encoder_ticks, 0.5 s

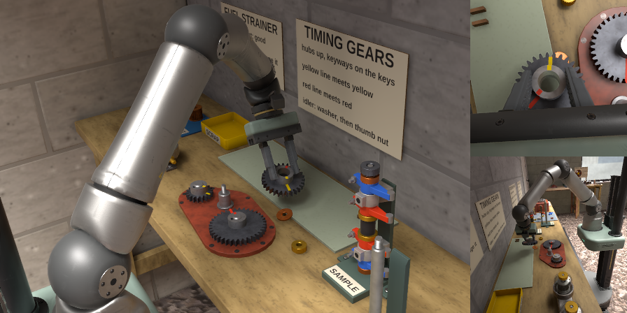R joints -19 41 21 86 -35 81 -30, 514 210 86, -7 -50 -86, -99 14 0, 41. Torso joints 486. Camera -61 -683 701, 40 78 -47, 87 -49 -8
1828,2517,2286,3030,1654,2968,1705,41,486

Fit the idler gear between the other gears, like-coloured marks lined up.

1917,2389,2302,3165,1877,2737,1948,31,486
